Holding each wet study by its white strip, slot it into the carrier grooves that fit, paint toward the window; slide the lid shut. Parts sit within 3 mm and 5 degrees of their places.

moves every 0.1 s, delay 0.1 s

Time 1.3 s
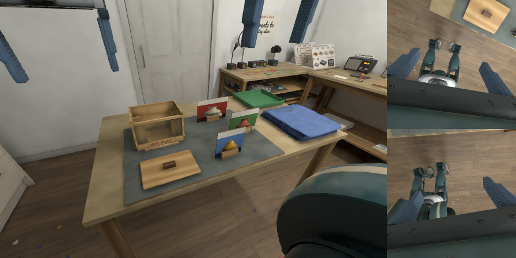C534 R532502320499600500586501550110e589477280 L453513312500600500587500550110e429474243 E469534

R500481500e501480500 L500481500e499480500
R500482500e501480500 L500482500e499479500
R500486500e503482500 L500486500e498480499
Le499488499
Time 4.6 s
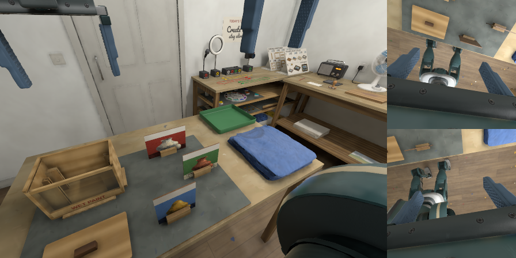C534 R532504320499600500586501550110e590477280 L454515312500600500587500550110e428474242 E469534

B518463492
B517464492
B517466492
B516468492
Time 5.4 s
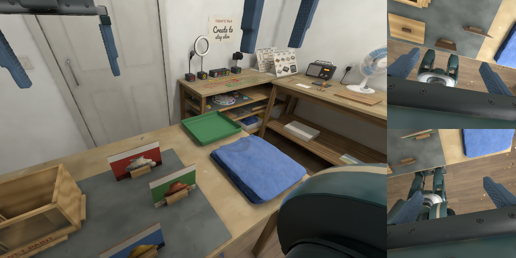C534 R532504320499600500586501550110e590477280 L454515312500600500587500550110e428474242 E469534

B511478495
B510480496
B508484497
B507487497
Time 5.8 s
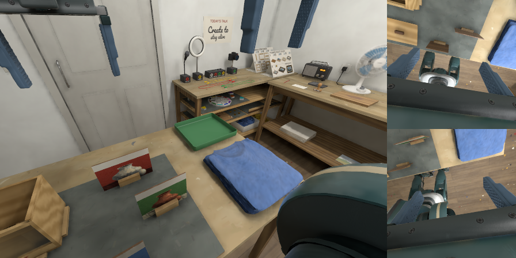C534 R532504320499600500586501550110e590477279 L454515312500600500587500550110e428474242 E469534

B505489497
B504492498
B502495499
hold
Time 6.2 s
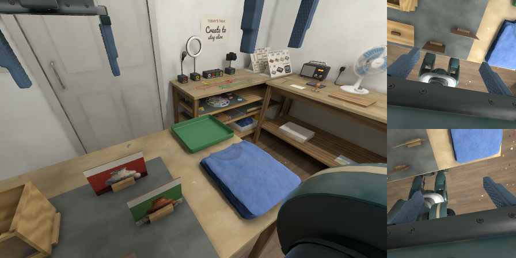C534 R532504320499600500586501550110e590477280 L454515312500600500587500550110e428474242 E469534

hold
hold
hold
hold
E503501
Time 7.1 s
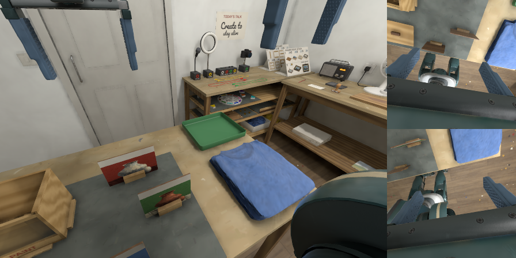C536 R548503313499600500594501535110e598476264 L469514319500600500594500534110e432474255 E479537

E622530
E615528
E590522
E555513
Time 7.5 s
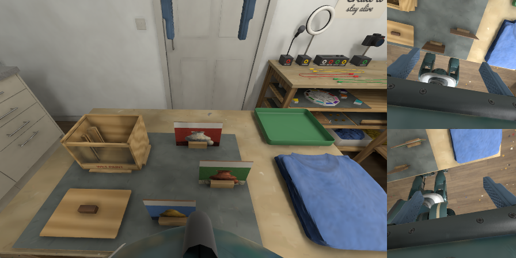C543 R582501282499600501599501487110e603474215 L516511324500600500599500486110e453471285 E507543

hold
hold
hold
hold
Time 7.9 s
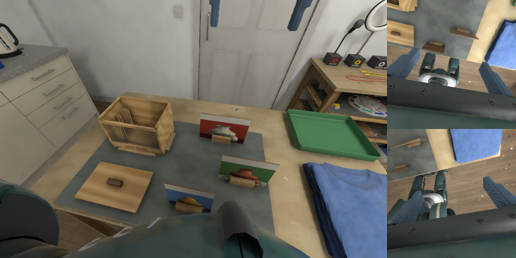C545 R587500274499600501597501477110e602473206 L524511323500600500597500477110e458470289 E513545

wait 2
L502509499500492500460
L504517498500485500460
L505521497500482500460
L505520498500482500460
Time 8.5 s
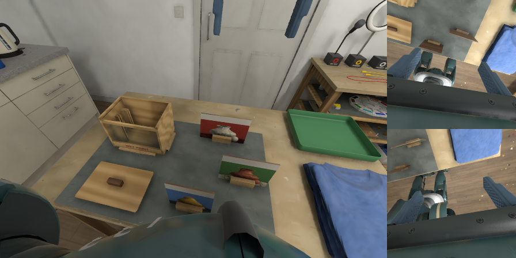C545 R587500274499600501597501477110e602473206 L525516322500600500600500491097e458470289 E513545

L505520498500482500460
L505520497500482500460e501502503
L505521497500482500462
L505520498500482500500
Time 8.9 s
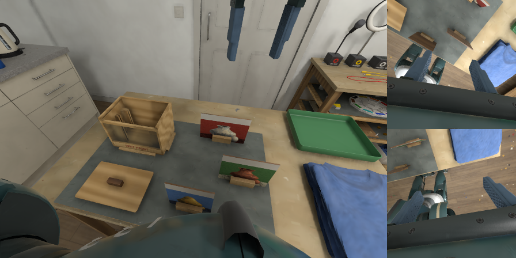C545 R587500274499600501597501477110e602473206 L528525321500600500598500518061e459471290 E513545

L505520498500482500500
L505520497500482500500e504502502
L505520497500482500500e502504505
L505521497500482500500
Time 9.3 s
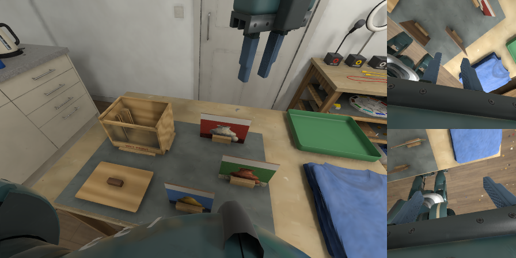C545 R587500274499600501597501477110e602473206 L530533320500600500590500545036e461472291 E513545

L505521498500483500500
L505520498500482500500
L505520497500482500500e506503501
L505520498500482500500e504505505
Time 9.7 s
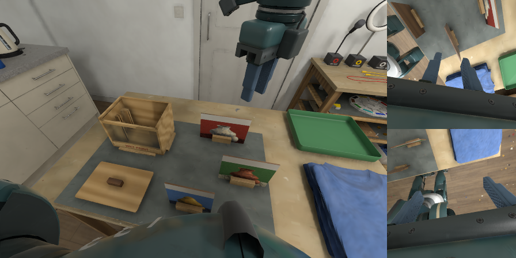C545 R587500274499600501597501477110e602473206 L532542318500600499574501567036e464473291 E513545

L505520498500482500500e505505504
L505520497500482500500e506505504
L505521497501482500500e505506505
L505520497501483500500e506506504
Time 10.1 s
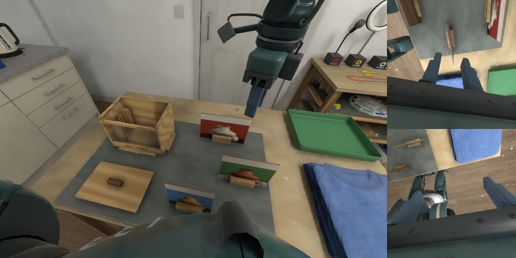C545 R587500274499600501597501477110e602473206 L534551317499600499553501585036e467476293 E513545

L505520498500482499500e507506504
L506521498500483499500e507507506
L507527497500486500500e509511509
L508534496500490500500e510517514
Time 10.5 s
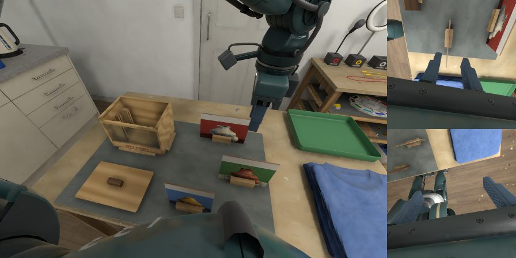C545 R587500274499600501597501477110e602473206 L536561316500600500530500596036e470479296 E513545

L510541495500495500500e511525519
L511545494e513529520
L510541494e512527517
L507530496e508522513
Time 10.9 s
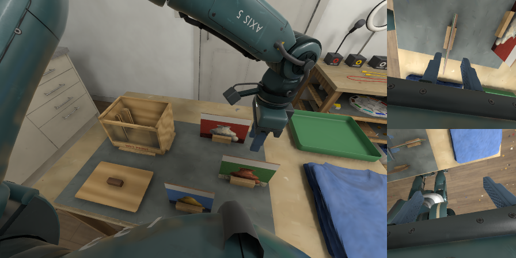C545 R587500274499600501597501477110e602473206 L541579314500600499523501597036e476490303 E513545

L504515498e504513508
hold
L500500500
hold
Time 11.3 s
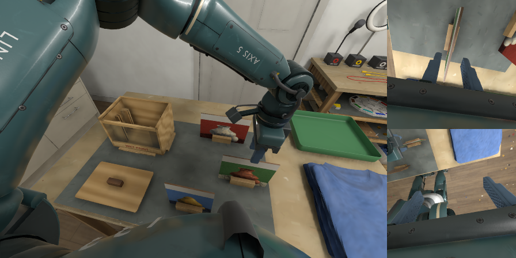C545 R587500274499600501597501477110e602473206 L542585313500600499523500597036e476494305 E513545

L499501500500500500486
L499507500e499507505
L499514499e498513509
L499519499
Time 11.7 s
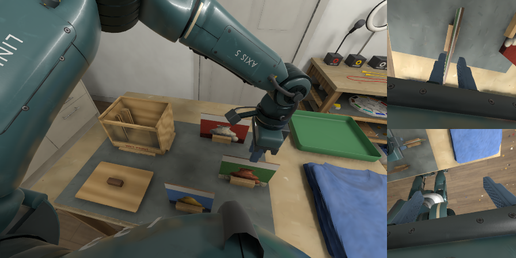C545 R587500274499600501597501477110e602473206 L542588313500600499523501597022e476496307 E513545

L499519500
L500516500
L500511500e500509505
L500505500
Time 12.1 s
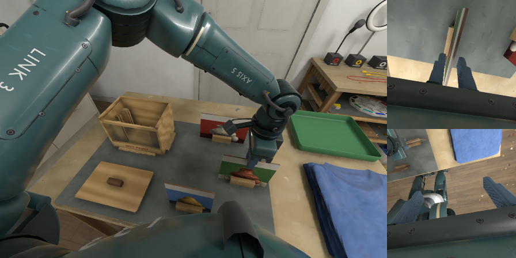C545 R587500274499600501597501477110e601473206 L542595312500600499523501597022e477501309 E513545

hold
hold
L500500500500500500478
hold
hold
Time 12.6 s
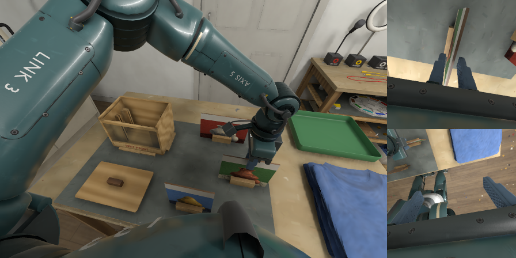C545 R587500274499600501597501477110e601473206 L542595312500600499523501597015e477501310 E513545

hold
hold
hold
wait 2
L500484500
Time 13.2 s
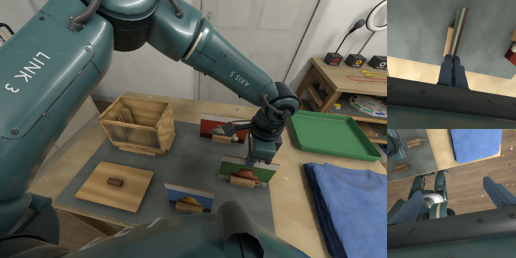C545 R587500274499600501597501477110e602473206 L542595312500600499523501597003e477501310 E513545

L500468500
L498456501
L496452503
L489452508
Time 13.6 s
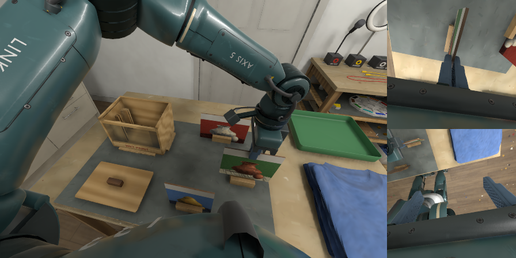C545 R587500274499600501597501477110e602473206 L541581313500600500523500597003e472494308 E513545

L480456513
L471464518
L465472523e465488500
L461477526e464491500
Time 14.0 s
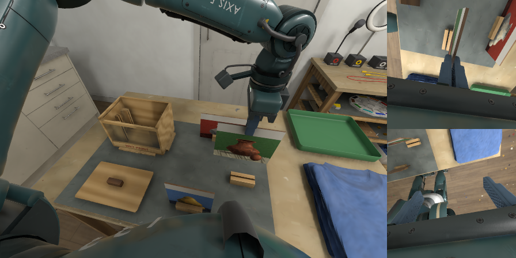C545 R587500274499600501597501477110e602473206 L532563319501600500523500597003e458487308 E513545

L459481526e463495501
L459484527e464498501
L459486528e467500500
L458488528e468502499
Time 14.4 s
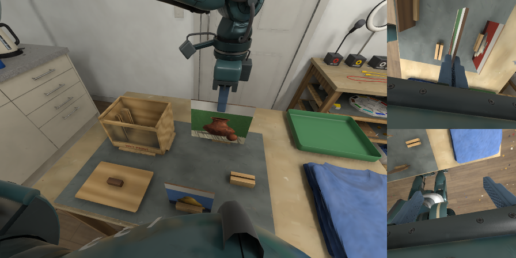C545 R587500274499600501597501477110e602473206 L514555331501600499523500597003e442486308 E513545

L458490528e469504499
L458492528e470505499
L457495528e473506499
L457497528
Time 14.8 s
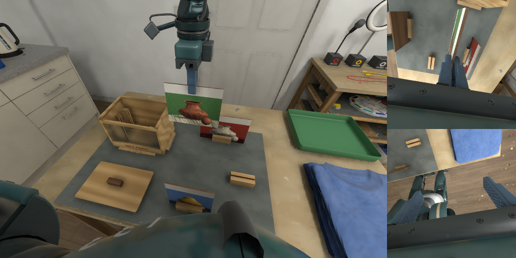C545 R587500274499600501597501477110e602473206 L496551344501600500523500597003e429488307 E513545

L457498529
L457499529
L457500528
L458501528e482515503
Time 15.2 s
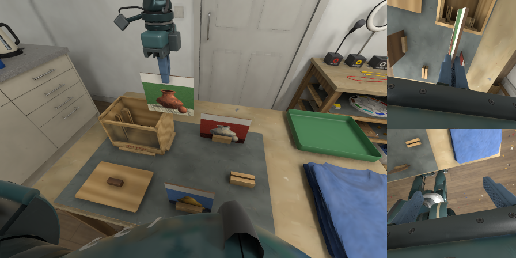C545 R587500274499600501597501477110e602473206 L477550357501600500524500597003e419493308 E513545

L457501528e484516504
L457501528e489513503
L459500527e493510502
L467500522
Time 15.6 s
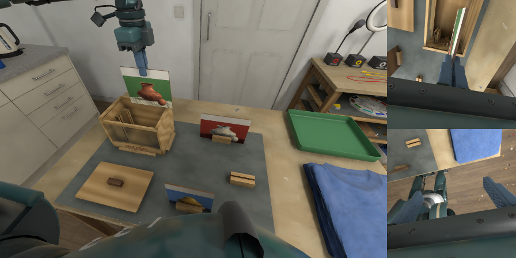C545 R587500274499600501597501477110e602473206 L458551369501600500523500597003e413499309 E513545

L476500516
L487500508
hold
hold
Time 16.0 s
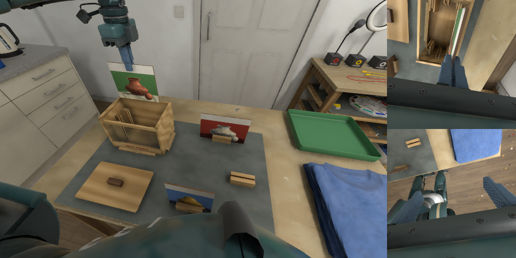C545 R587500274499600501597501477110e602473206 L449551375500600500524500597003e413501309 E513545

hold
L501505501
L502512503
L501519502
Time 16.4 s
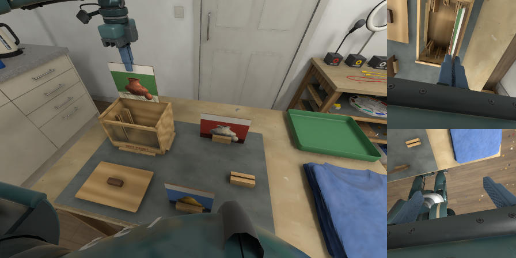C545 R587500274499600501597501477110e602473206 L450552375500600500524500597003e413502310 E513545

L500523501
L500523500
L500521500
L500517500
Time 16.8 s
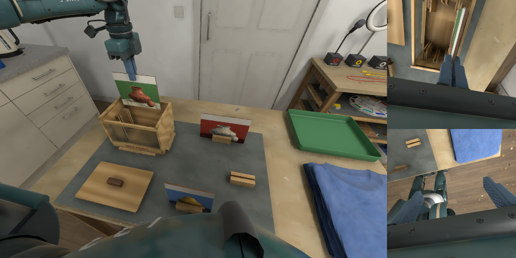C545 R587500274499600501597501477110e602473206 L450562376500600500523500597003e411505311 E513545

L500513500e496510502
L500510500
L500509500
hold
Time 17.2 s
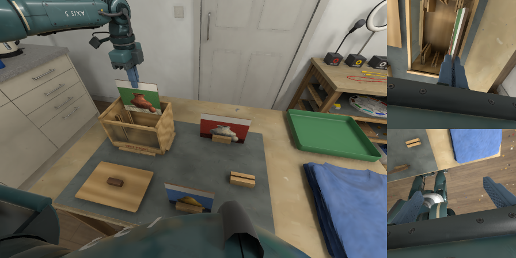C545 R587500274499600501597501477110e602473206 L450567376500600500523500597003e410509312 E513545

hold
hold
L500511500
L500522500
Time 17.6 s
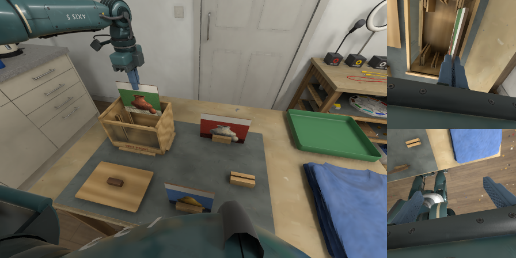C545 R587500274499600501597501477110e602473206 L450569376500600500523500597003e410509312 E513545

L500530500
L500532500
L500533500
L500530500
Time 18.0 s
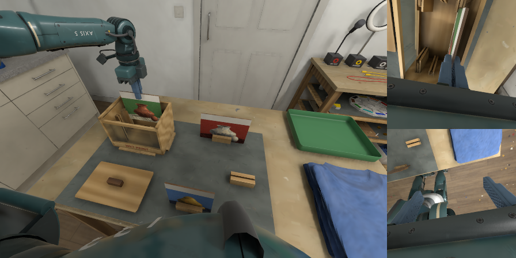C545 R587500274499600501597501477110e602473206 L450582376500600500523500597003e409515314 E513545

L499525500
L500518500
L500512500
L500507500
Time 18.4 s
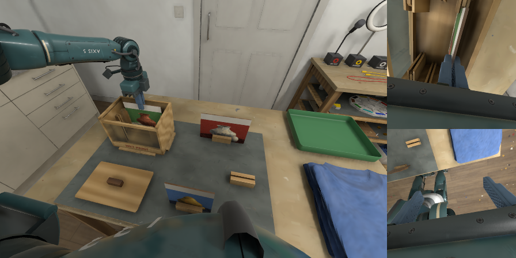C545 R587500274499600501597501477110e602473206 L450592376501600500523500597003e410519315 E513545

hold
hold
L500500500500500500512
hold
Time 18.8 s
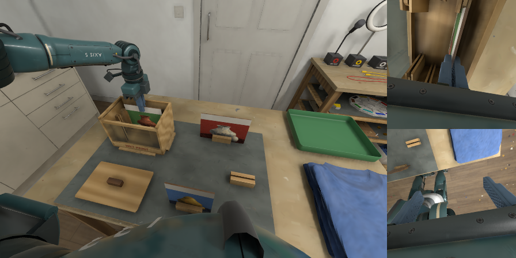C545 R587500274499600501597501477110e602473206 L450593376500600500523500597003e410519315 E513545

hold
hold
hold
hold
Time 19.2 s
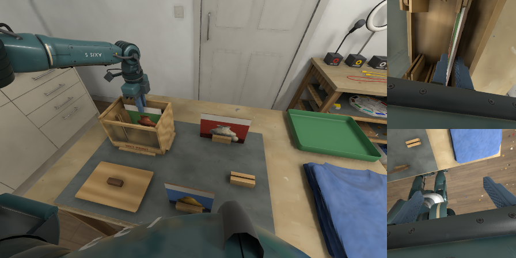C545 R587500274499600501597501477110e602473206 L450593376500600500523500597015e410519315 E513545

hold
L500485500
L501470500e501484497
L506463499
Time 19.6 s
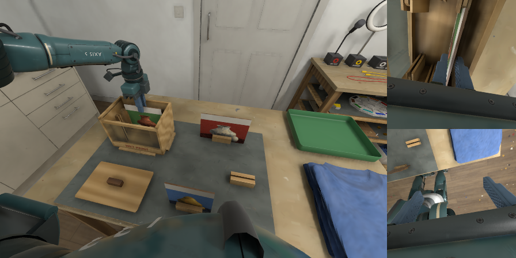C545 R587500274499600501597501477110e602473206 L450589376501600500523500597015e410516314 E513545

L513467498
L523477497
L533487495
L542495493
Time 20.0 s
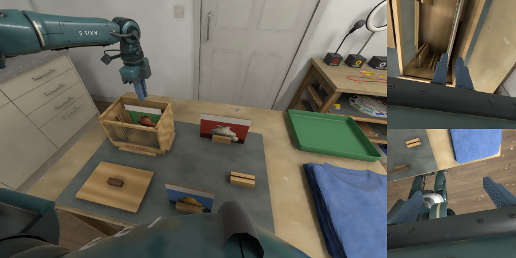C545 R587500274499600501597501477110e602473206 L457577375501600500523500597015e414511315 E513545

L548500492
L551503492
L550503493e534497509
L551502492e536497507
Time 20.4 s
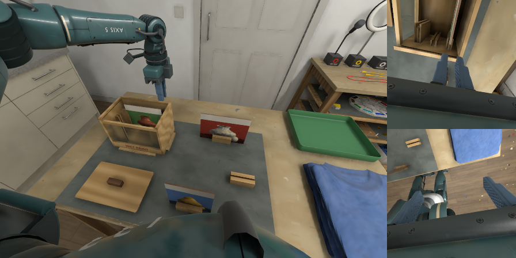C545 R587500274499600501597501477110e602473206 L478576371500600500523500597015e427510319 E513545

L550502492e536500506
L550503492e537502505
L550504493
L550505493
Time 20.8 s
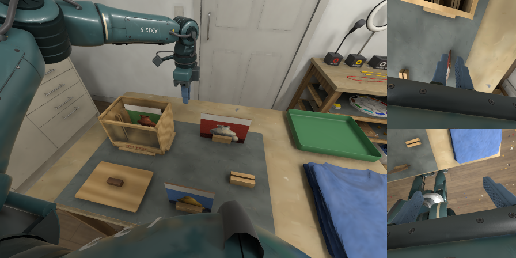C545 R587500274499600501597501477110e601473206 L500577367500600500523500597015e444511321 E513545

L550507492
L549510492
L546512493
L538511494
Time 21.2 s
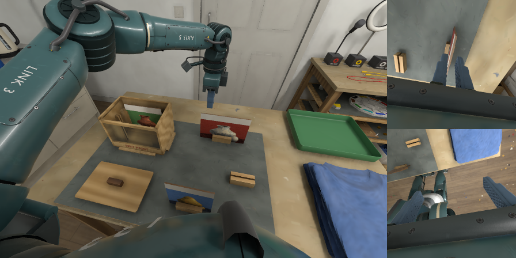C545 R587500274499600501597501477110e601473206 L521581364500600499523501597015e463516321 E513545

L528509495
L515506497
hold
hold
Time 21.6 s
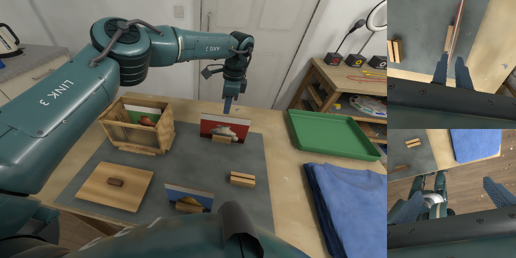C545 R587500274499600501597501477110e601473206 L532584362500600499523500597015e470519319 E513545

hold
hold
hold
L500507500500500500507
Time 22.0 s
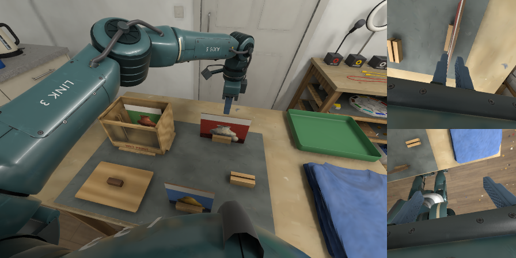C545 R587500274499600501597501477110e601473206 L531584362500600500523500597015e470519319 E513545

L500515499
L500520499
L500520500
L500516500
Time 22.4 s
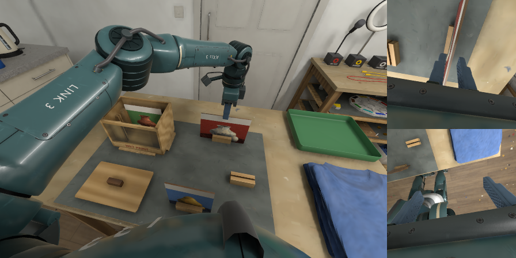C545 R587500274499600501597501477110e602473206 L531592361500600499523500597022e470523320 E513545

L500511500
hold
L500502500
hold
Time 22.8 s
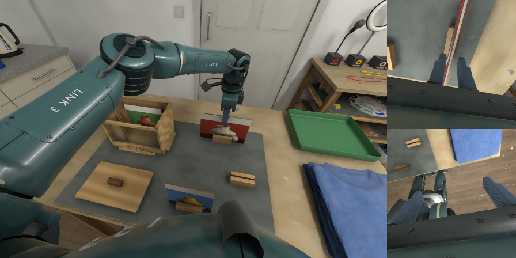C545 R587500274499600501597501477110e602473206 L531595362500600500523500597022e471525320 E513545

hold
L500499500500500500478
hold
hold
hold
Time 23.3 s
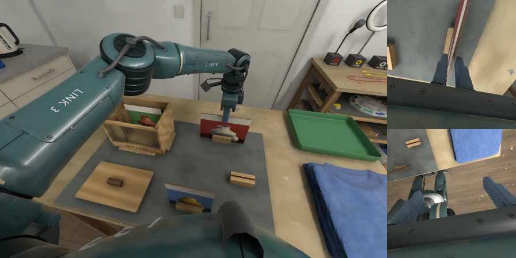C545 R587500274499600501597501477110e601473206 L531595362500600500523500597005e471525320 E513545

hold
hold
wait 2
L500485500
L500468500
